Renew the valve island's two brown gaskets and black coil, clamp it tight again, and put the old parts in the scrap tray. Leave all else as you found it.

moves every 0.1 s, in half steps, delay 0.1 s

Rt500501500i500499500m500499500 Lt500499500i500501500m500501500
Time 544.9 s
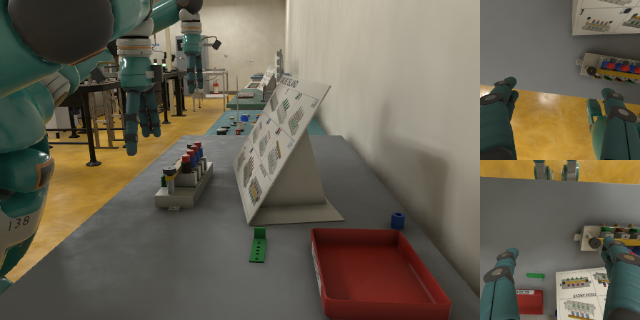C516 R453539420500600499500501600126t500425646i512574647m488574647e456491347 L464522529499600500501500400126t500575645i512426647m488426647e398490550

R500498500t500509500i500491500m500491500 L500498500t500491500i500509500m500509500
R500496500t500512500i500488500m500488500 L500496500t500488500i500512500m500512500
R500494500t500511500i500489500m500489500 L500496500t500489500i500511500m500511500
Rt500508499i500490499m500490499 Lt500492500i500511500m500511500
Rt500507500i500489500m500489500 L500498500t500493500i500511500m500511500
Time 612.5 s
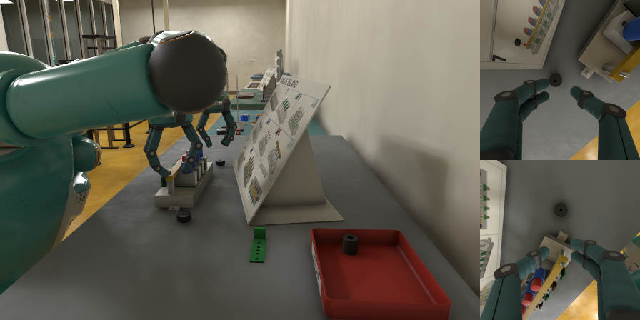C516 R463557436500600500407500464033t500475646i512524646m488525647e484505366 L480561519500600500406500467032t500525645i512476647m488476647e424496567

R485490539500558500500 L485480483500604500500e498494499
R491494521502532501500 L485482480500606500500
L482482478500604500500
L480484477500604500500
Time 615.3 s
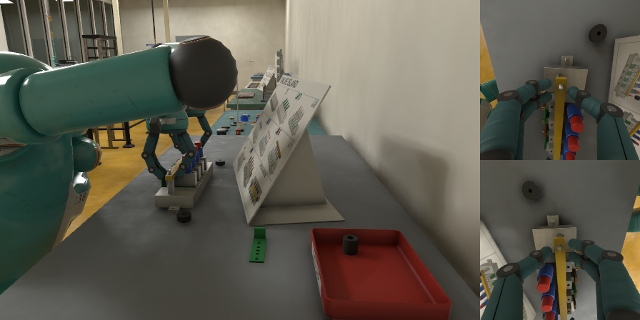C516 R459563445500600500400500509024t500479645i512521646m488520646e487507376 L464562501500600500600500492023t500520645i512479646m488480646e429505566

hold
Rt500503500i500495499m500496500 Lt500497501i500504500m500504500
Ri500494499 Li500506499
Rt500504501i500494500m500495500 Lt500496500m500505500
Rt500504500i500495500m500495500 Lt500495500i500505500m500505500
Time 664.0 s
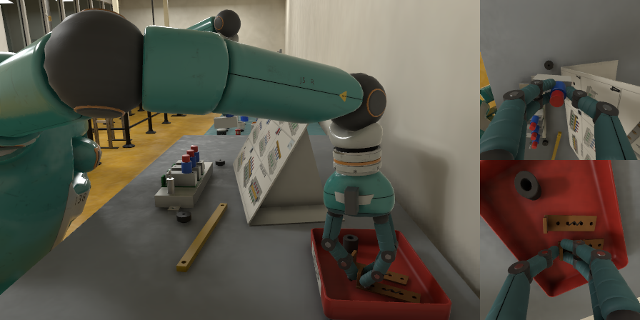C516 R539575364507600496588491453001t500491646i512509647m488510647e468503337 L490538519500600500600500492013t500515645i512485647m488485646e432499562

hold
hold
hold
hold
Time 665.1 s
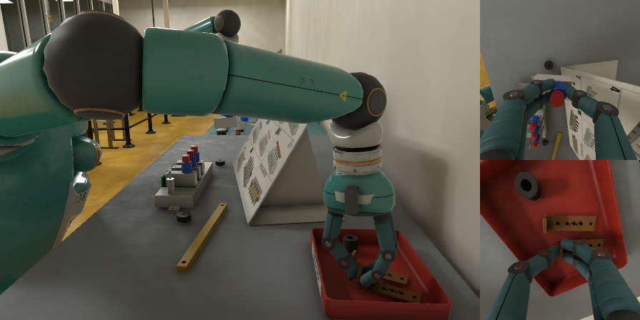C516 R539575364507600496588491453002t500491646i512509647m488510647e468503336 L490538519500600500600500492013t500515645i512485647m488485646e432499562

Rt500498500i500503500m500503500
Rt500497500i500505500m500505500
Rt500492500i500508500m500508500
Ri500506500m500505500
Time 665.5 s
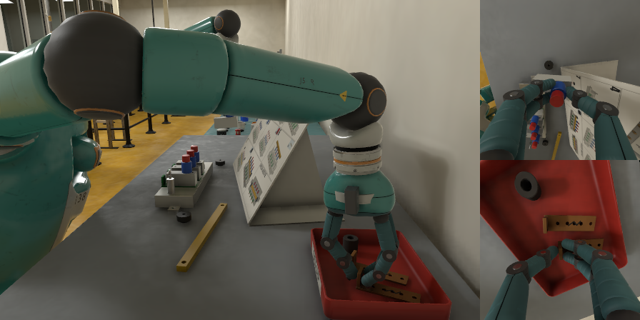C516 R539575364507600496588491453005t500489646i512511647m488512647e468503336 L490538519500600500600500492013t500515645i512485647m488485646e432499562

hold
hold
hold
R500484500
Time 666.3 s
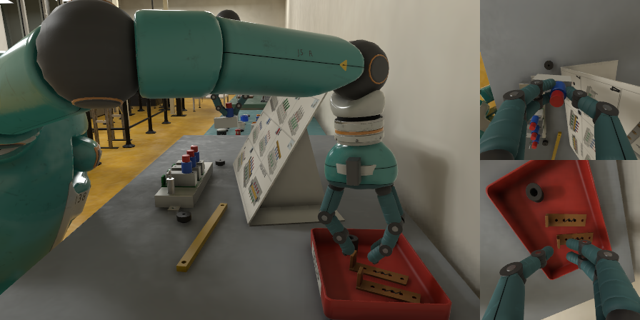C516 R539566364508600496588491453019t500481646i512517647m488517647e467501336 L490538519500600500600500492013t500515645i512485647m488485646e432499562

R498414499e497470510
R500446500
R500476500
hold
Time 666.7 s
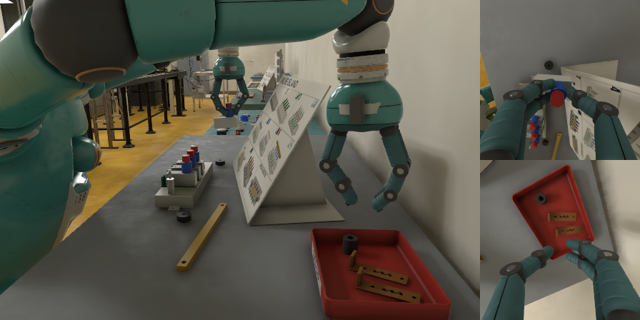C516 R539547364508600496588491453019t500481646i512517647m488517647e466495338 L490538519500600500600500492013t500515645i512485647m488485646e432499562

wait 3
R500502500
hold
R500502500
hold
hold
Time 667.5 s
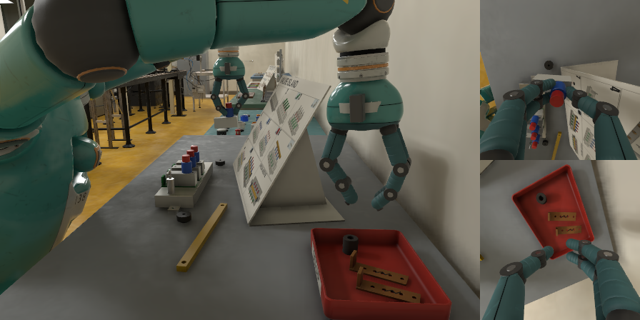C516 R539547364507600496588491453019t500481646i512517647m488517647e466495338 L490538519500600500600500492013t500515645i512485647m488485646e432499562

hold
R499492502 L500492500e507508498
R499474502501500498500e502510494 L498474499e511518496
R498454499e505510494 L498454499501500498500e512510491
R498448496501500498500e503500500 L498444499e508498486
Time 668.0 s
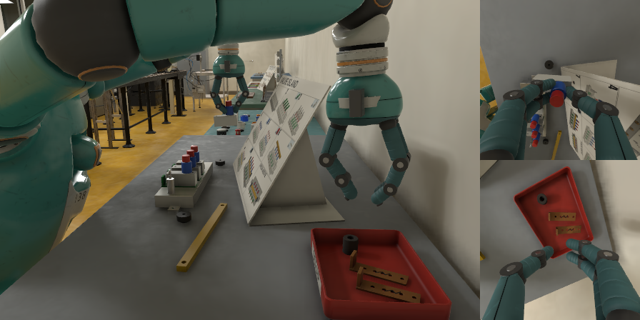C516 R539544364508600496588491453019t500481646i512517647m488517647e466495338 L490536519500600500600500492013t500515645i512485647m488485646e434501561

R498448499501500498500e505496507 L498448499500500500500e506492482
R500460500e507498513 L500460500e502488481
R502480501500500503500e506502518 L502478501e495484483
R502506501499500504500e509520517 L502502501500500503500
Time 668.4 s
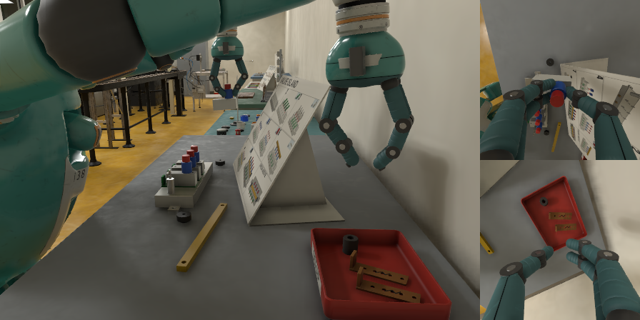C516 R539532364510599497588490453019t500481646i512517647m488517647e467495339 L490524519502600500600498492013t500515645i512485647m488485646e435499558

R500514500e508524509 L503510500
hold
hold
hold
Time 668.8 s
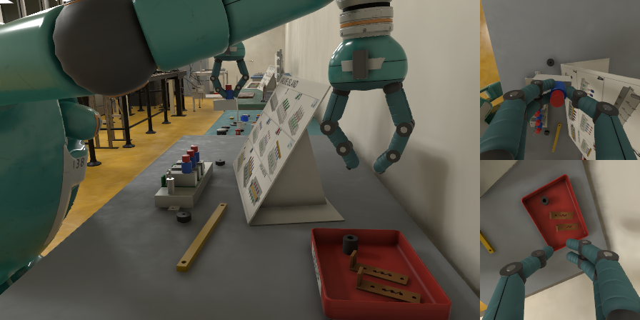C516 R539534364507600496588492453019t500481646i512517647m488517647e468498341 L491525519500600500600500492013t500515645i512485647m488485646e434498556

R500498500
hold
R497500498500496500500
R480506490499476502500 L500498500
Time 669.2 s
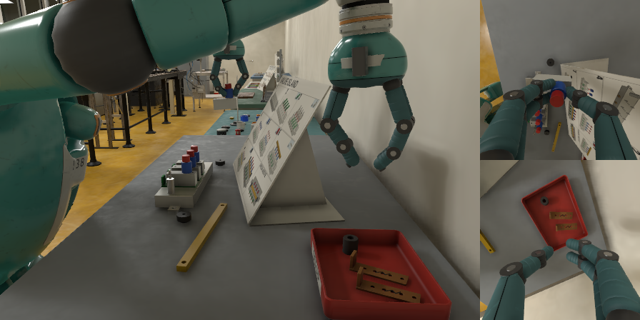C516 R539533364508600496588491453019t500481646i512517647m488517647e468498341 L490525519500600500600500492013t500515645i512485647m488485646e434498556

R458514479498452503500
R434522468496426505500
R417530460497406508500
R411534458497396508500 Lt500489496m500510497
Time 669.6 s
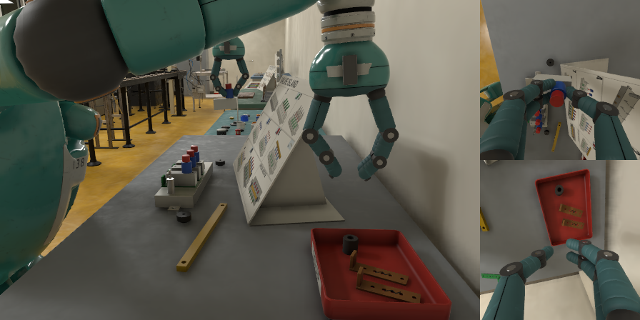C516 R530536360506600496599493486019t500481646i512517647m488517647e462499332 L491525519500600500600500492013t500515645i512485647m488485646e434498556

R409534457498394506500
R408532455499392507500
R409532457501392506500
R409534457501394506500
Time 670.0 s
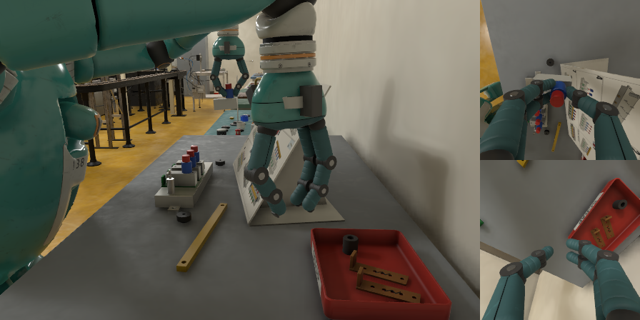C516 R510544351503600498580499560019t500481646i512517647m488517647e443495317 L491525519500600500600500492014t500516645i512486647m488485647e434498556

R409534457501394506500
R411534458503392505500e416414500
R411534458503392505500e424426509
R409534457505392504500e429438513
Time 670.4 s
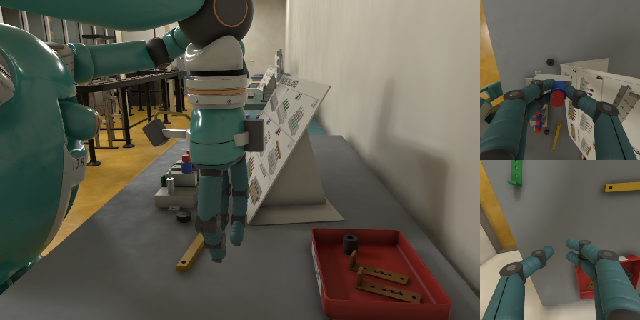C516 R490552341499600500512500599019t500481646i512517647m488517647e424477314 L490525519500600500600500492014t500516645i512486647m488485647e434498556

R409534457505392504500
R412534456506394502500
R415534459508402503500
R434526468506420502500
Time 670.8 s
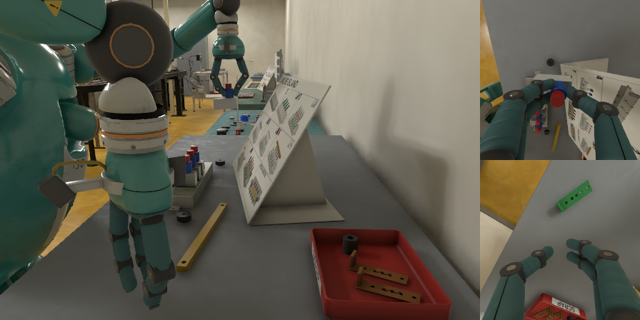C516 R470559332495600502438495578019t500481646i512517647m488517647e409466317 L490525519500600500600500492014t500516645i512486647m488485647e435498556

R455516477504442501500
R474508487502470501500
hold
hold
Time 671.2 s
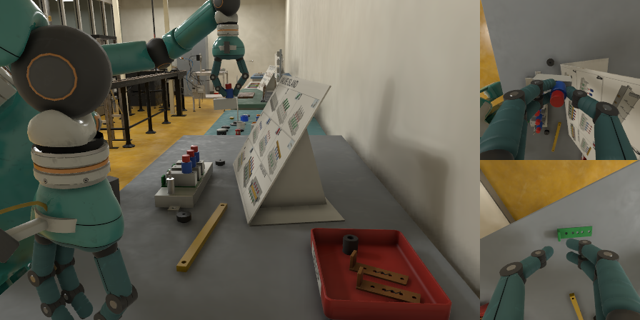C516 R459563327493600504411492544019t500481646i512517647m488517647e402463318 L490525519500600500600500492014t500516645i512486647m488485647e435498556

hold
R498530493
R493556489
R493552492
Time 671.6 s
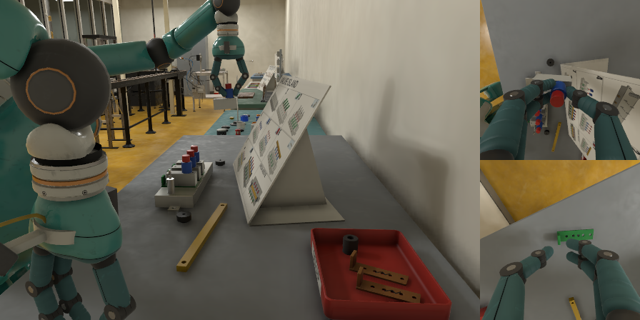C516 R458567327492600504410491544019t500481646i512517647m488517647e403464318 L490525519500600500600500492014t500516645i512486647m488485647e435498556

R498534496
R500526500
R500522500
R500514500
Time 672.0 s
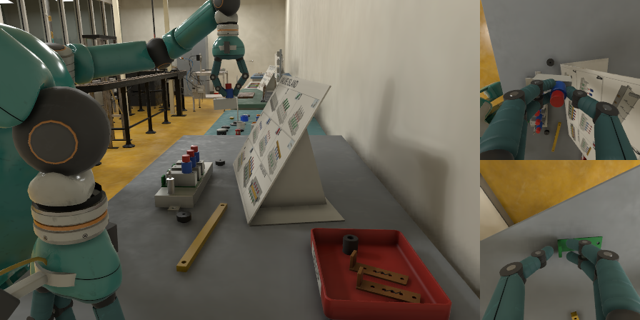C516 R458575326492600504411491544019t500481646i512517647m488517647e408466316 L490525519500600500600500492014t500516645i512486647m488485647e435498556

hold
hold
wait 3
R501498498
hold
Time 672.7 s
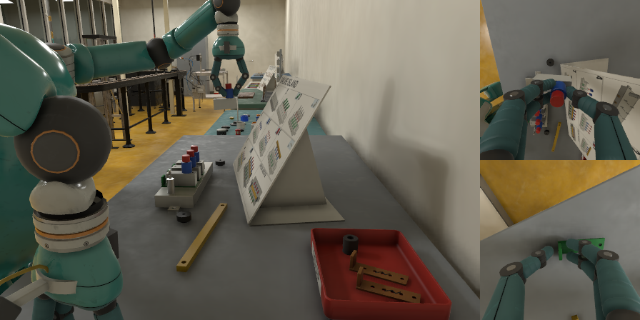C516 R458576326492600504410491544019t500481646i512517647m488517647e408467316 L491525519500600500600500492014t500516645i512486647m488485647e435498556

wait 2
Rt500507500i500496500m500495500
hold
Rt500507500i500496501
Rt500505499i500495500m500494499
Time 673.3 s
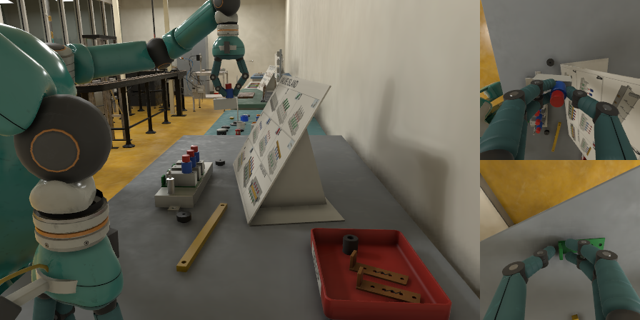C516 R458576326492600504410492544015t500484646i512516647m488515647e408467316 L491525519500600500600500492014t500516645i512486647m488485647e435498556

Ri500494499
hold
hold
Rt500502500i500496499m500497500
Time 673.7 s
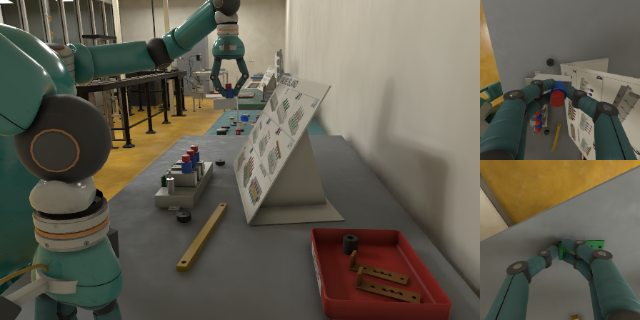C516 R458576326492600504410492544003t500490646i512510647m488510647e408467316 L491525519500600500600500492014t500516645i512486647m488485647e435498556

Rt500503500i500495499m500496500
Rt500504500i500494499
Rt500505499i500494499m500495500
Rt500506498i500494498m500495499
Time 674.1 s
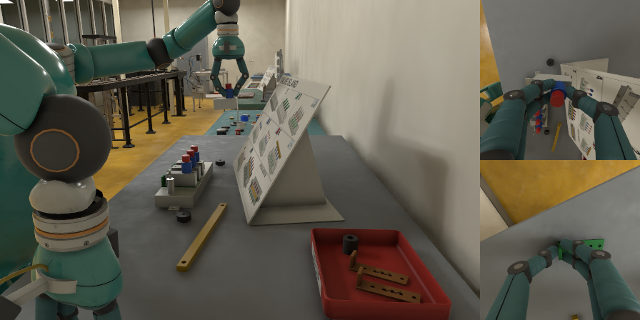C516 R458576326492600504410492544001t500490647i512508647m488508647e408467316 L491525519500600500600500492014t500516645i512486647m488485647e435498556

R500496500t500507496i500494497m500495497
R500478500
R500454500
R499426502
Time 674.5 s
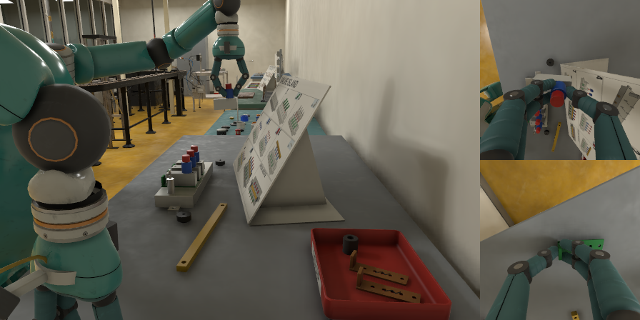C516 R458573326492600503410492544001t500490646i512508647m488508647e407466316 L491525519500600500600500492014t500516645i512486647m488485647e435498556

R497408500
R497402500
R500408500
R500426500
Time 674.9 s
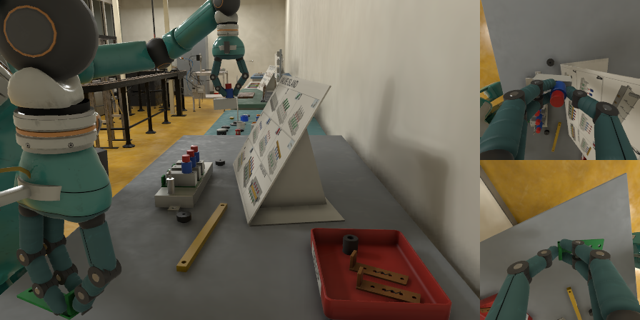C516 R458553326493600503411492544001t500490646i512508647m488508647e398460320 L490525519500600500600500492014t500516645i512486647m488485647e435498556

R500450500e480502500 Lm500511496
R500474500e489508494
hold
hold
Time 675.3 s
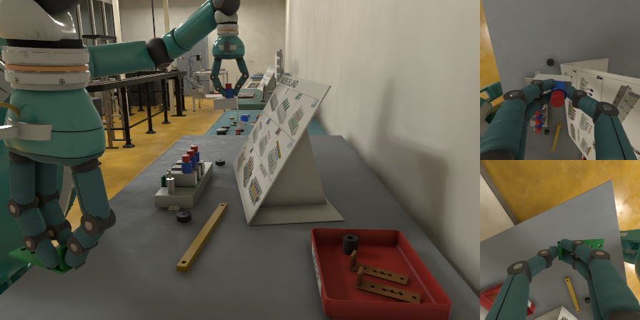C516 R458544326493600503411492544001t500490646i512508647m488508647e393460321 L490525519500600500600500492014t500516645i512486647m488485646e435498556

hold
R500498500 L500496500
R498486499501500498500e492498491 L497478500e495484496
R498468499501500496500e485492480 L496458499500500497500e487464490
R498458499e487484472 L497448498e482452484
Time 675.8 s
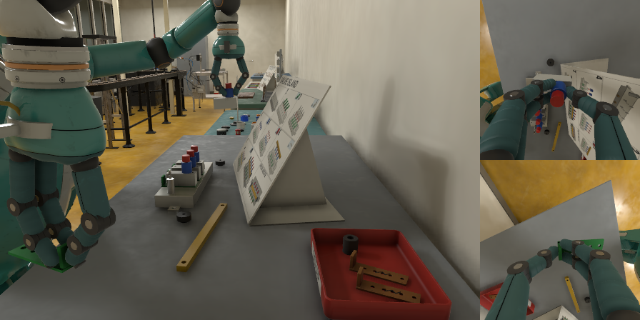C516 R458543326493600504410492544001t500490646i512508647m488508647e392460320 L490523519500600500600500492014t500516645i512486647m488485646e434497556

R498468499e498484473 L498470499e486464479
R502490501499500504500e511490483 L504498501500500503500e494488482
R503504502498500506500 L506516502499500504500
L504514501500500503500
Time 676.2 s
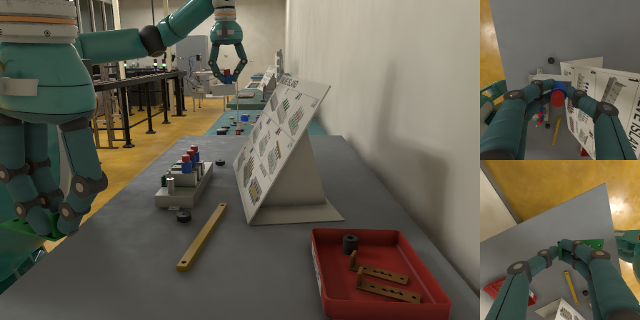C516 R458536325494600504410493544001t500490646i512508647m488508647e391457315 L490515519501600500600499492014t500516645i512486647m488485646e431489552

R500498500
hold
hold
hold
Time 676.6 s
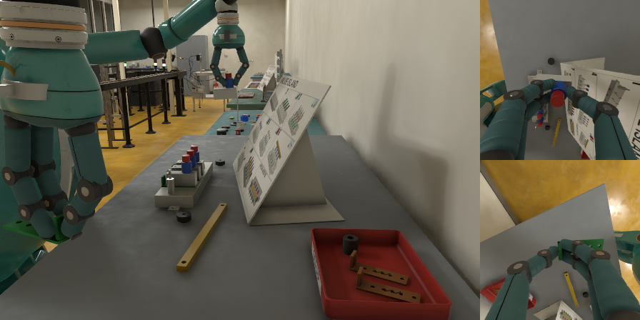C516 R458536326492600503411491544001t500490646i512508647m488508647e392457315 L491518519500600500600500492014t500516645i512486647m488485646e432490552

hold
R502498532500512500500
R508496567498526499500
R511494593498538499500
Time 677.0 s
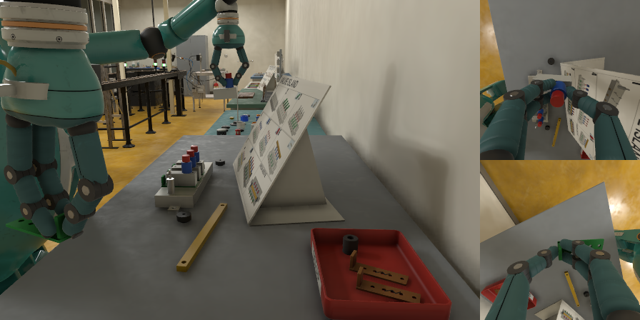C516 R458536328492600503412491547001t500490646i512508647m488508647e392457315 L491517519500600500600500492014t500516645i512486647m488485646e432490552

R512494611498544499500
R513494622498550499500
R512492627497552500500
R510492630498554499500
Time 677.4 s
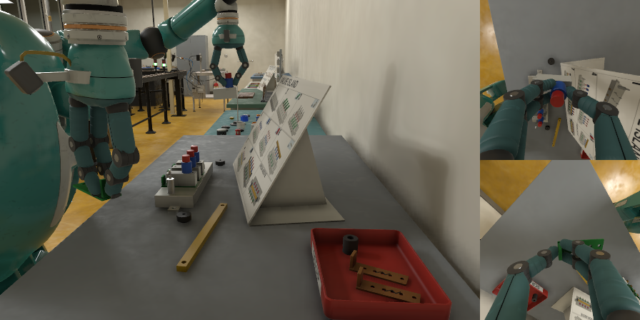C516 R461535351494600503431494572001t500490646i512508647m488508647e401460314 L491517519500600500600500492014t500516645i512486647m488485646e432490552

R510494630498554499500
R510492630498556499500
R508492631500556500500e658598551
R506494632501556498500e648572584
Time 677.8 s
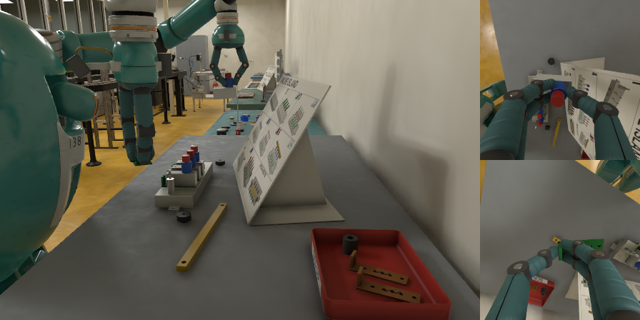C516 R464533379497600502464497593001t500490646i512508647m488508647e430479313 L490517519500600500600500492014t500516645i512486647m488485646e432490552

R503492632498554499500e636550605
R500492632500554500500e618530618
R497492633501554498500e596506627
R494494633501556498500e575480628
